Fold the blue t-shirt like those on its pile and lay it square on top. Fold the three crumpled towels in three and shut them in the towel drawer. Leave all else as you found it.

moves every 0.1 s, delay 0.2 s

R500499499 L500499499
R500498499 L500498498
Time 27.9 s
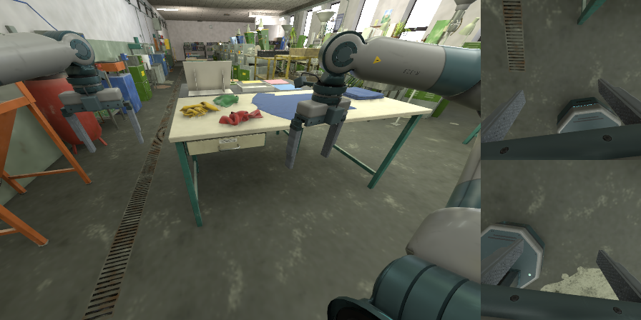C535 R548571344500600500591500540128e627519316 L395570364500600500592500540128e379515281 E476535

R500495499e499495501 L500495498e502498502
R499490499e499490501 L499490498e501493502
R499485498e498485502 L499485499e501487502
R499480498e499480502 L499480499e501482502
R500475499e499476501 L500476499e501478502
R500471499e498472501 L500471499e502475502
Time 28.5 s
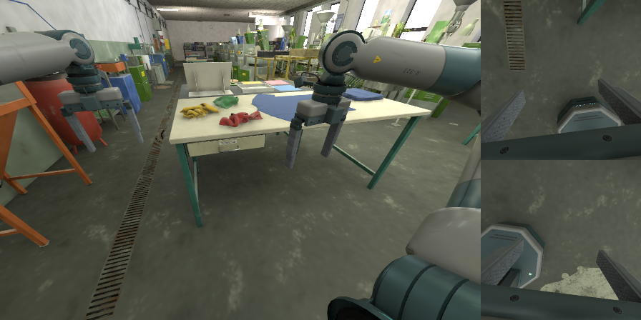C535 R548571344500600500591500540128e627520316 L395570364500600500592500540128e379516281 E476535

R500466499e498470501 L500467498e503472502
R499465498e498469501 L500465498e504471502
R499468499e498471501 L500468498e503473502
R499471499e498473501 L499471499e502475503
R500473499e498473502 L499473499e502476503
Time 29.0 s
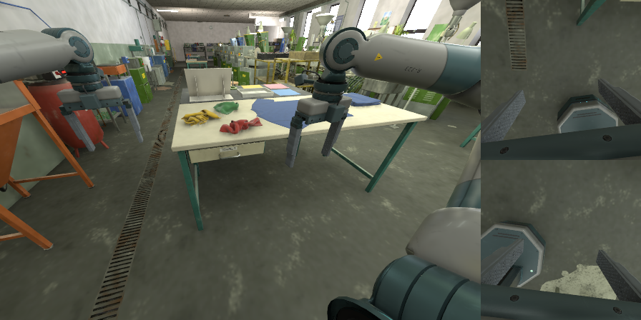C535 R548570344500600500591500540128e626520316 L395568364500600500592500540128e379516281 E476535

R500472498e499472501 L499473499e502475502
R500473498e499473501 L500474498e501475502
R500472498e499473501 L500472498e501475502
R499471499e498472502 L500471498e502474502
R499472499e498472502 L499472499e502475502
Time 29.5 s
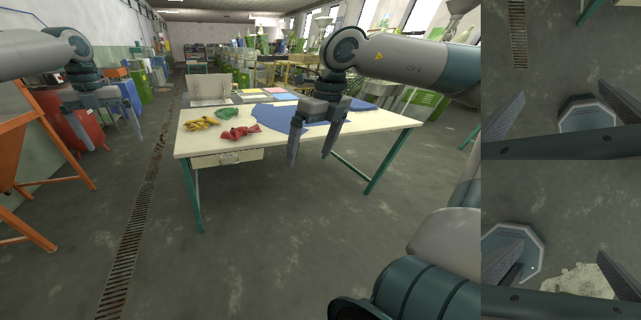C535 R548570344500600500591500540128e626519316 L395568364500600500592500540128e379515281 E476535

R499471499e498472501 L499472499e502474502
R500472498e499473501 L499473499e502475502
R500473498e499473501 L500473498e501475502
R500472498e499473501 L500472498e501475502
R499471499e498472502 L500472498e502475502
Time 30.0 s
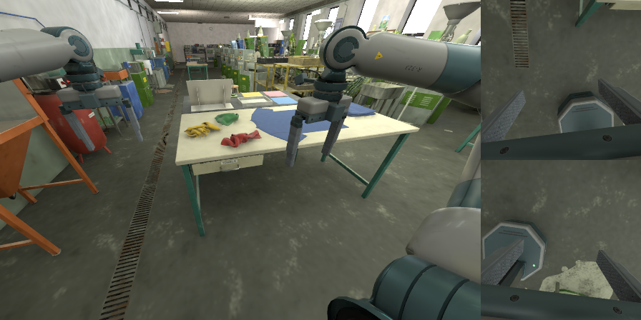C535 R548569344500600500591500540128e626519316 L395568364500600500592500540128e379515281 E476535

R499472499e498473502 L499473498e502475503
R499472499e498473501 L499473498e502475503
R500474498e499473501 L500474499e502476503
R500472498e499472501 L500472499e502475503
R500471498e499471501 L500471498e502474503
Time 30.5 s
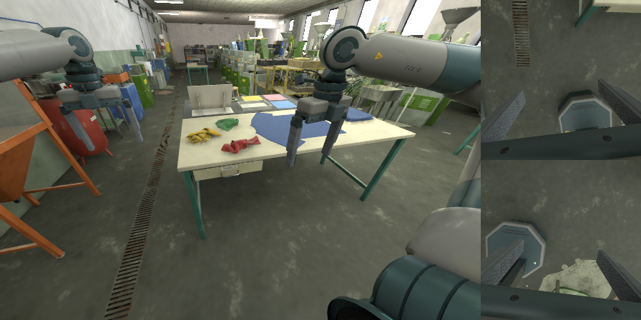C535 R548569344500600500591500540128e626519316 L395568364500600500592500540128e379515281 E476535

R499470498e498471502 L499470498e502474502
R499471498e498472502 L499471498e502474502
R499472499e498472502 L499472498e502474502
R500473499e498472502 L500473498e502475503
R500472499e499472501 L500473498e502475503
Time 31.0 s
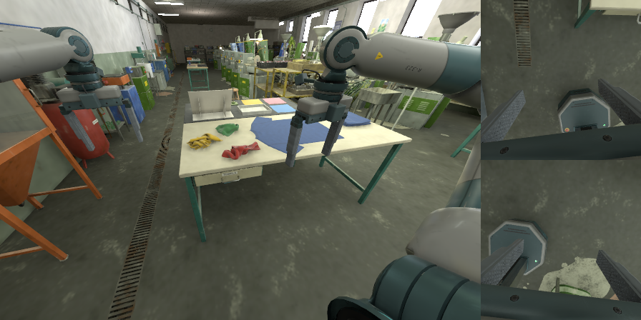C535 R548569344500600500592500540128e626519316 L395568364500600500592500540128e379515281 E476535

R500473498e499473501 L500474498e501476503
R499477498e499474502 L499477498e500477502
R499482498e499478502 L499481498e500481502
R499487498e499485502 L499487499e502487503
L500492499
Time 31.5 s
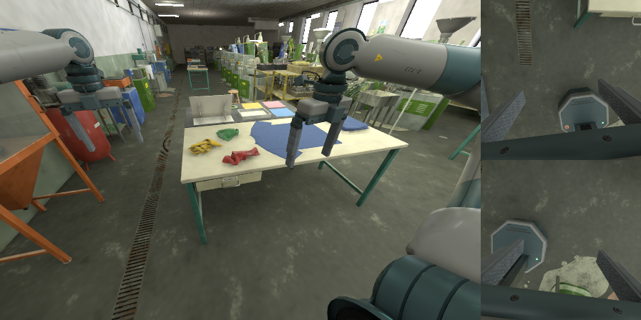C535 R548571344500600500591500540128e627520316 L395569364500600500592500540128e379516281 E476535

hold
hold
hold
hold
L499499497
hold
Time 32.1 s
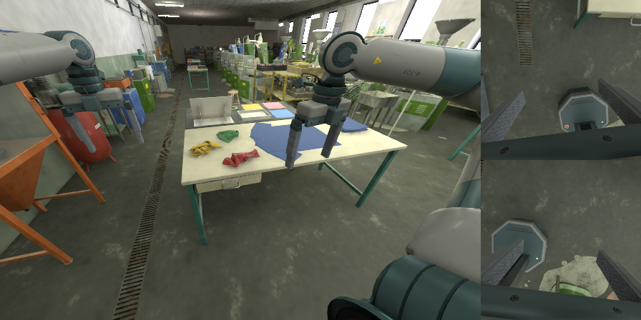C535 R548571344500600500592500540128e627519316 L395570364500600500592500540128e379515281 E476535

E506505
E526525
E556553
E580576
R499498499 E585581
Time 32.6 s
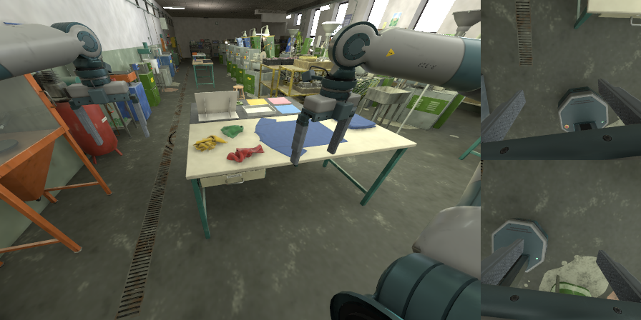C538 R554570341500600500594500535128e632518309 L403569370500600500594500535128e382513287 E479538

E567564
hold
hold
hold
hold
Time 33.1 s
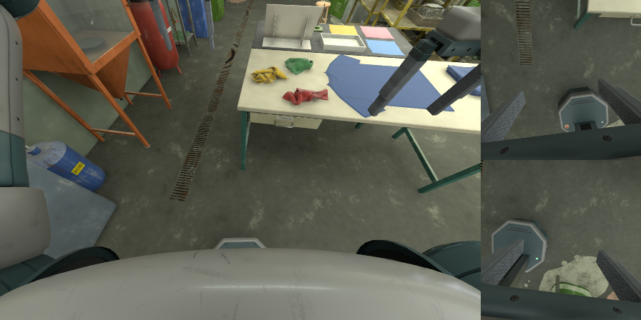C557 R591562319500600500600500500128e652510261 L459561397500600500600500500128e411506328 E499557

hold
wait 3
B502497500
B505493499
B509489499
B511486498
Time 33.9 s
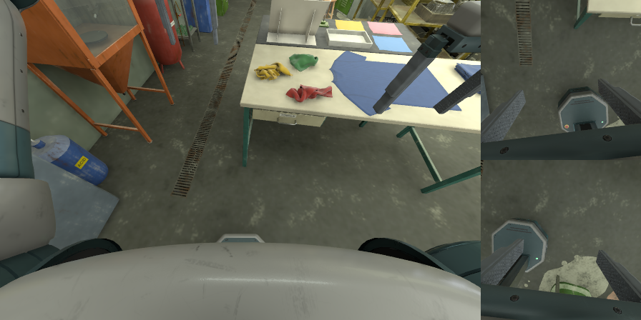C558 R592562318500600500600500499128e653510260 L461561398500600500600500499128e412505329 E500558

R501500500 B514482498
B516479498
B519475498
B521472497
B524469496
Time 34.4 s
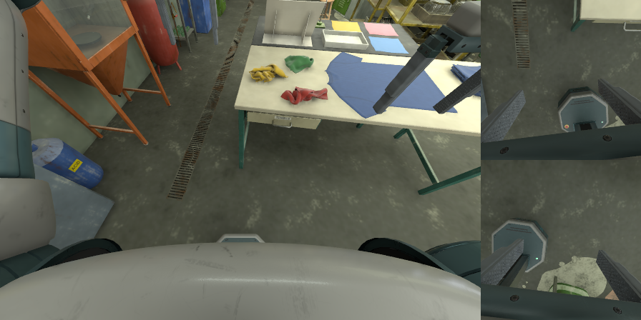C558 R592562318500600500600500499128e653510260 L461561398500600500600500499128e412506329 E500558

B526466496
B528463496
B530460496
B533457495
B535455495
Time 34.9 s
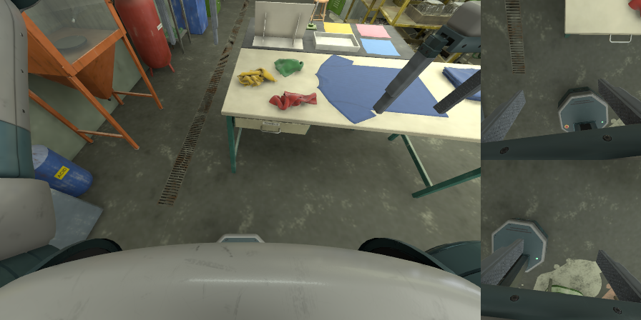C558 R592562318500600500600500499128e653510260 L461561398500600500600500499128e412506329 E500558

B536453495
B537450495
B539448495
B541446494
B542445494
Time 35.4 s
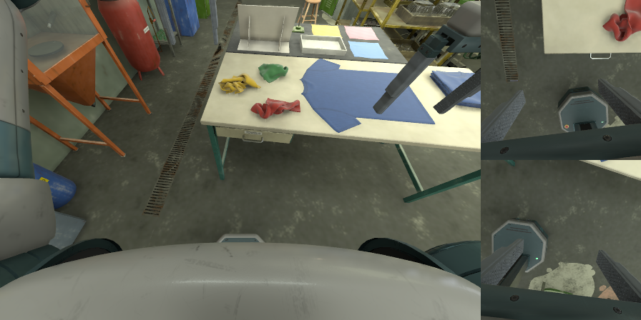C558 R592562318500600500600500499128e653510260 L461561398500600500600500499128e412505329 E500558

B543444494
B544442494
B545441493
B545440493
B546440493
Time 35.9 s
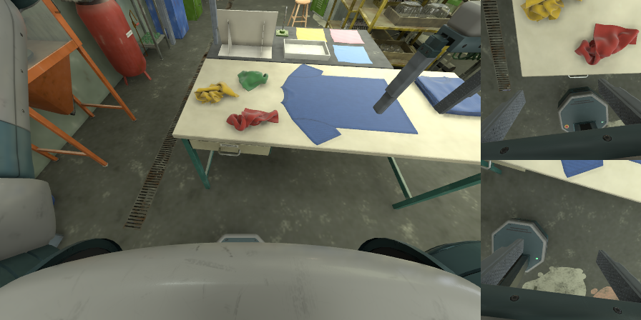C558 R592562318500600500600500499128e653510260 L461561398500600500600500499128e412505329 E500558

B546440494
B546440494
B546439494
B546439493
B545440493
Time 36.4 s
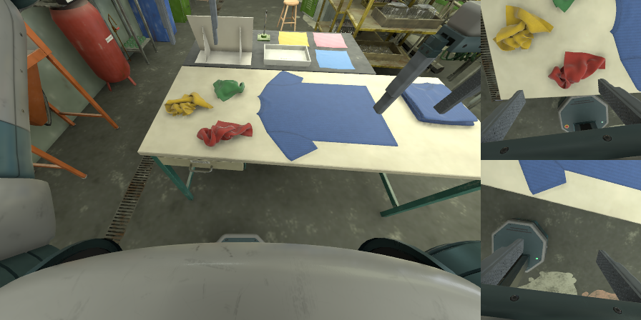C558 R592562318500600500600500499128e653510260 L461561398500600500600500499128e412505329 E500558

B544441494
B544442494
B543443494
B542445494
B541447494
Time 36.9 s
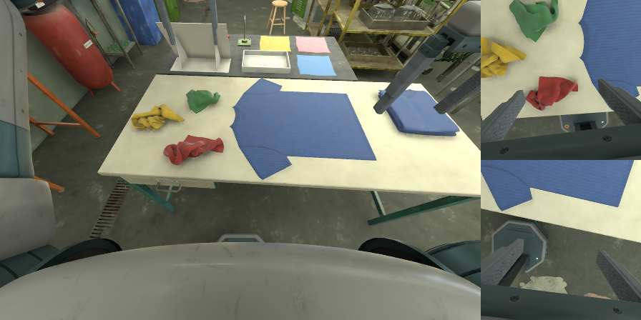C558 R592562317500600500600500499128e652510260 L461561398500600500600500499128e411505329 E500558

B540448494
B538450495
B536452495
B535454495
B533457495
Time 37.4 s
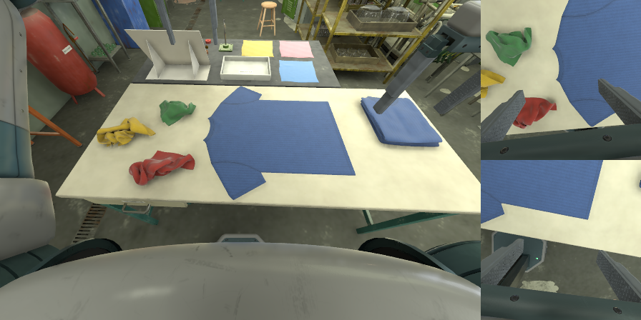C558 R592562317500600500600500499128e652510259 L461561398500600500600500499128e411505328 E500558

B530460496
B528463496
B526465496
B524469496
B522472497
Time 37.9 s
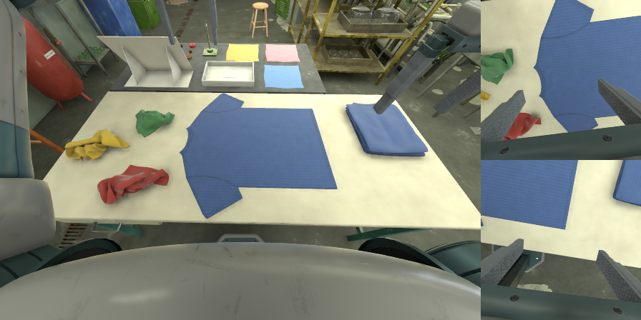C558 R592562317500600500600500499128e652509259 L461561398500600500600500499128e411505328 E500558

B519475497
B516478498
B514482498
B512486499
B509489499
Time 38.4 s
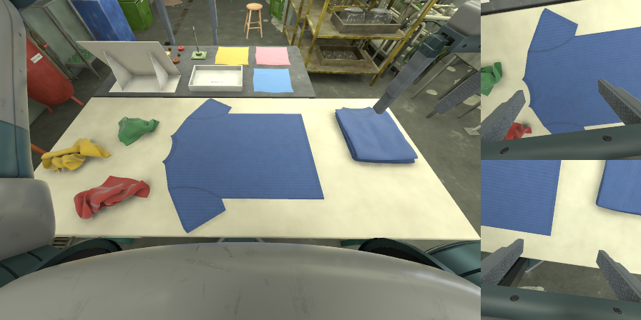C558 R592562317500600500600500499128e652509259 L461561398500600500600500499128e411505328 E500558

B505493499
B502496499
hold
hold
hold
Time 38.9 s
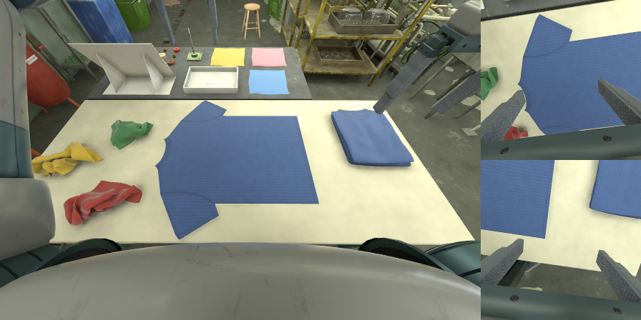C558 R592562317500600500600500499128e652509259 L461561398500600500600500499128e411505328 E500558

hold
hold
hold
hold
hold
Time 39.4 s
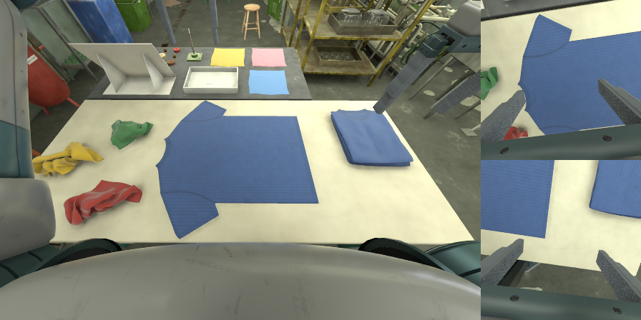C558 R592562318500600500600500499128e653510260 L461561398500600500600500499128e412505329 E500558

hold
hold
R499500500500501500496 L499501499500500500497
R497506506500504500500 L498507502501500500500
R495514515500508500493 L497515507503500500493
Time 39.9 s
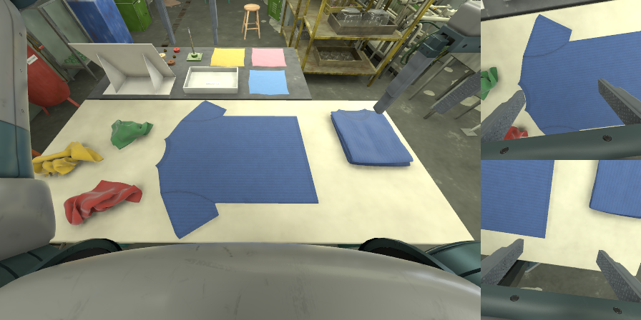C558 R592562318500600500600500499128e653510260 L461561398500600500600500499128e412505329 E500558

R493525526500513500500 L495525512505500500500
R491533534500517500493e490503531 L494533517506500500494
R490538539501519500500e489505534 L493538519506500500500
R490539541501520500493 L493540520507500500494
R490539541501520500500 L493539520507500499500
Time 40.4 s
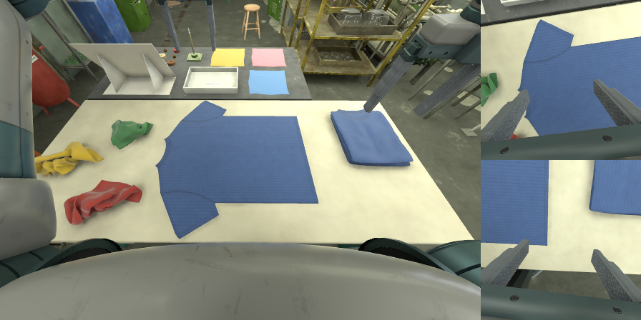C558 R591569325500600499599500486110e651509266 L460568402500600504600500499112e410509330 E500558

R490539541501521500493 L493539520508500499493e495521506
R489540540501521500500e482508539 L493539520507500500500
R490540541501521499493 L494540520508500500494
R490540541501520500500 L494540520507500500500
R490540542501520500493 L494540520508500500494
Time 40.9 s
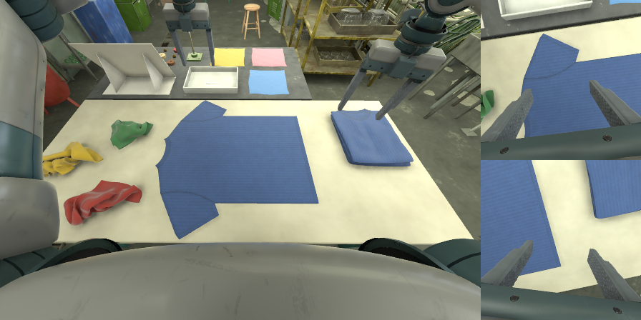C558 R587586343500600499591500458096e645511281 L458585411500599514600500499099e407518332 E500558

R489539541501521500500 L493539520507500500500
R490539541501521500493 L493539519507501500493
R490539541502521500500 L493539519507501499500e502525506
R490540542502521500492 L493539520508500499494
R489540542502521500500 L494538520508500500500
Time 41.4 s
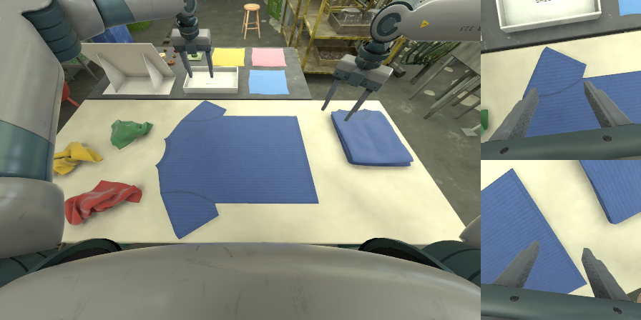C558 R583603360500600498574499432075e636516297 L456602420500597523600500499080e406528334 E500558

R489539542501521500493 L494540520508500500494
R489539542501520499500 L494539520507500500500
R490539542501520499493 L494539520507500500493
R490539541501520500500 L494539520508500500500e511528505
R490539541502521500493 L495539519508500500494
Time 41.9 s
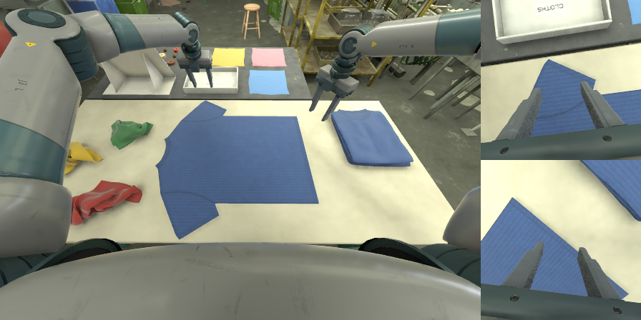C558 R580621378500600499550499413060e624524312 L453620429500594533600500499068e407538336 E500558

R490539541502521500500 L495538519508500500500
R490539542502521500493 L494538519507500500494
R490539542501521500500 L494539520507500500500
R490538540501520500497 L494537519507500500497
R491532534501517499500 L495532516507500500500
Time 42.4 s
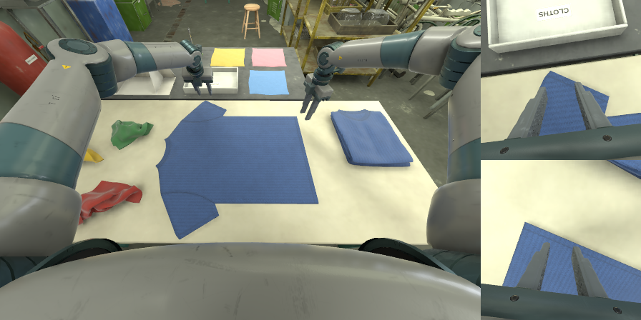C558 R576638396500600499522499402039e610538325 L451637438500591542600500499049e411550337 E500558

R493524525501513499500 L496523511506500500500
R495513514 L498512505
R497504506502504500500 L499504501
R499500501
hold
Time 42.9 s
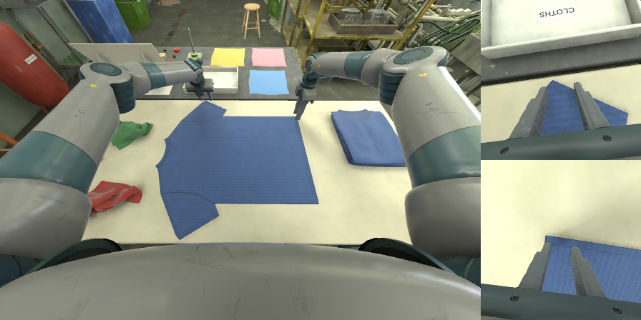C558 R573652409500600498499498400036e593552332 L450650444501587550600500499046e415561337 E500558

hold
hold
hold
hold
R500497497 L499497496
hold
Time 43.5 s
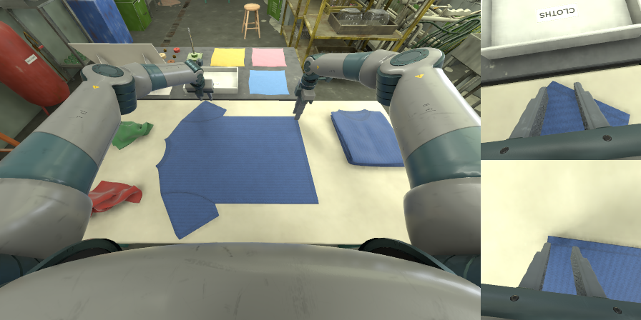C558 R573652410500600500498500400036e593553333 L450650445501587550600500499046e416562337 E500558

R499497497
hold
hold
hold
R501505500 L502505497500501500500
R502511501 L503510497
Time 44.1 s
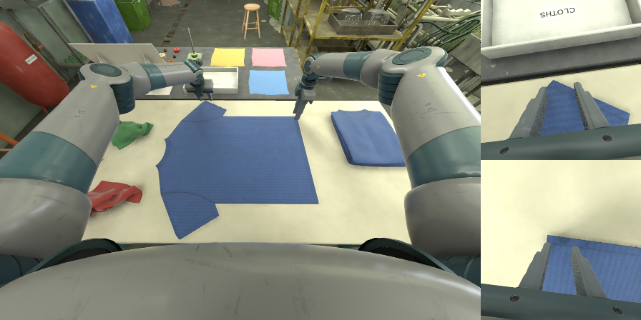C558 R573652410500600500498500400036e594552333 L449650444501587550600500499046e415561337 E500558

R501515500 L503515497
R501514500 L501514498
R500511498 L500512498e511511500
R500508498 L499508498
R500505498 L500505498
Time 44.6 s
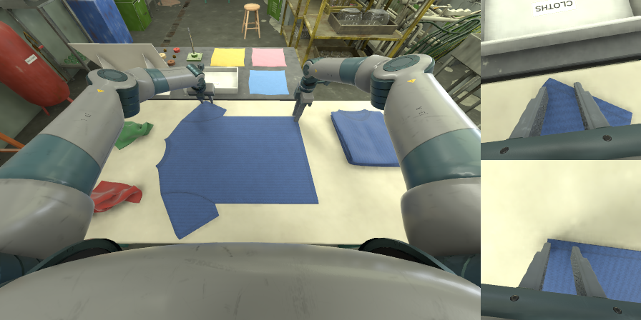C558 R573657411500600500498500400036e592556333 L450655444501587550600500498046e417565337 E500558

R500504499 L500503498
hold
hold
hold
R500502497500500500494 L500500498500500500492
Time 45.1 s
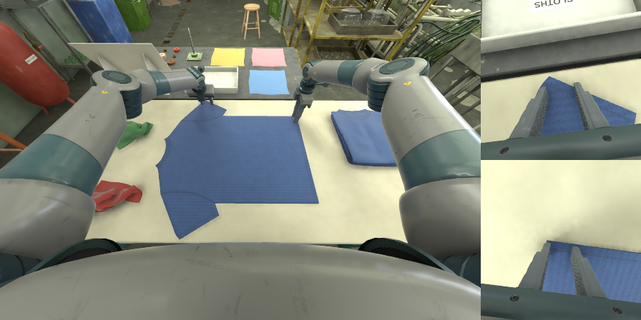C558 R574658411500600500498500400036e591558333 L450657444501587550600500498046e418566337 E500558

R500502496500500500490 L500501498500500500490
R500501495 L500501498500500500490
R500502494500500500492 L500501498500500500490
R500502493
R500502494500500500494 L500500498500500500490
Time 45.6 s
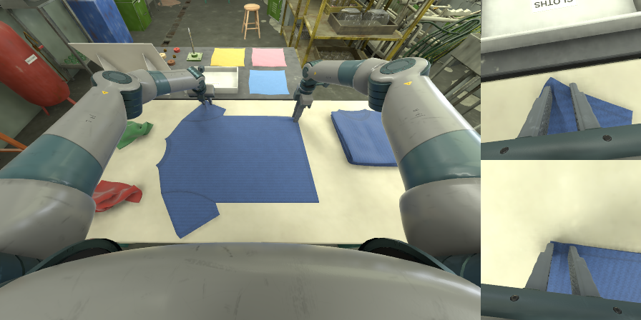C558 R573658410500600500498500400018e591557333 L450657444501586550600500498026e418566337 E500558

R500502494
R500502494500500500496 L499501498500500500493
R500502494
R500502494500500500495 L499501498499500500495
R500502493
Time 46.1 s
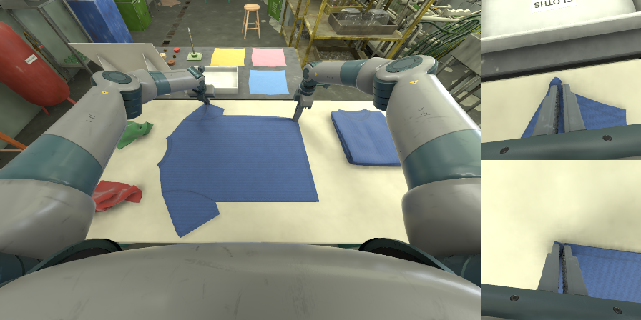C558 R573658409500600500498500400007e593556333 L450657444501586550600500498008e418566337 E500558

R500502494
L500500498500500500500
R500502496
hold
hold
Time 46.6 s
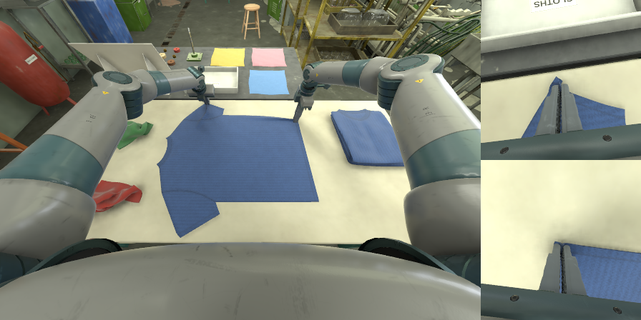C558 R573658408500600500498500400004e595555332 L450657444501587550600500498004e418566337 E500558

hold
R500498497501500500500 L499492497
R500494497502500500500e502495500 L499483496501500500500
R500490497504500500500e507489498 L499472495502500500500
R500487496505500500500e510485496 L499464492502500500500
R500484495507500500500e516486494 L498459487502500500500
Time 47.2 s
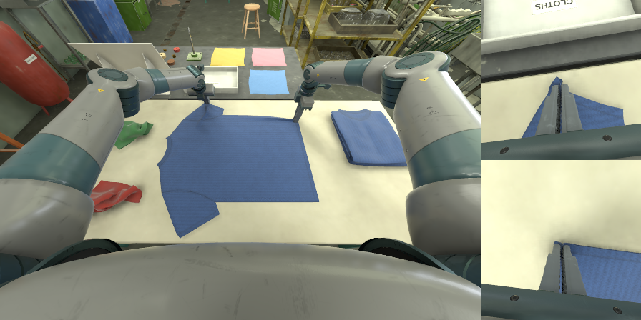C558 R573657407500600502498502400004e596554331 L450654444501586550600500498004e417564337 E500558

R500484493507500500500e520488491 L498457482502500500500
R500484492508500500500 L498457477503500500500
R500484491508500500500 L498459473
R499486489508500500500e521489489 L498461468502500499500e471468489
R498486487508499501500e523494487 L498462465502500499500e472468488
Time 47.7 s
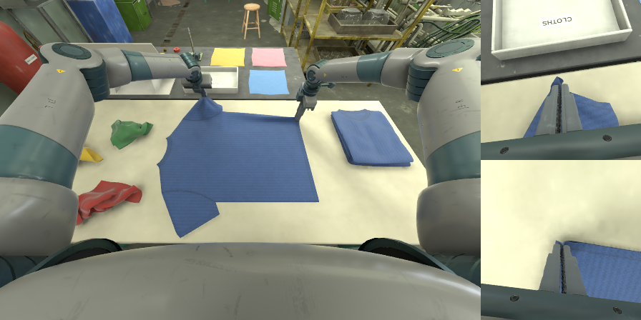C558 R573652405501599512498512401004e604546328 L450638438501584554600500498004e405551335 E500558

R499487486508499501500e524498486 L497465461502500500500
R500488485508500501500e523498486 L498469457502500500500
R500489485508500500500e519494487 L499472454502500500500
R499490484508500500500e517493488 L499476451502500500500
R499492483508500500500e516494488 L498480449502500500500
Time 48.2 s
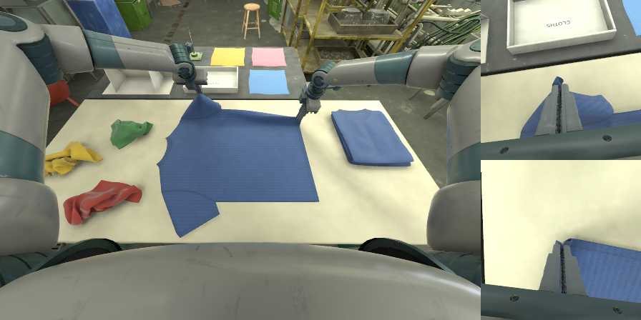C558 R573646400500597523499523403004e615542322 L449623423501582557600500498004e392536330 E500558

R499492482508500500500e519501486 L498484447502500500500
R499494482508500500500e520508485 L499488446502500500500
R500495482508500500500e520511485 L499492445502500500500
R500497482508500500500 L500496445502500500500
R500498482509500500500 L499500445502500500500
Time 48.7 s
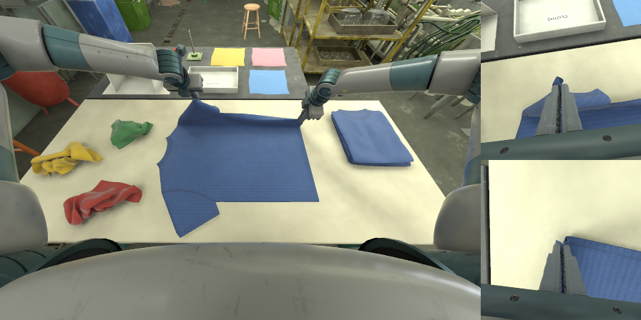C558 R573643393500594534499534406004e624539315 L448615401502580560600500498004e379529322 E500558

R499500481508500500500 L499505445502500500500
R499501482508500500500 L499509447502500500500e487511492
R499502483508500500500 L499513449502500500500e492513495
R500503483509500500500 L500516451503500500500e493516497
R500505484509500500500 L500519453e495520499
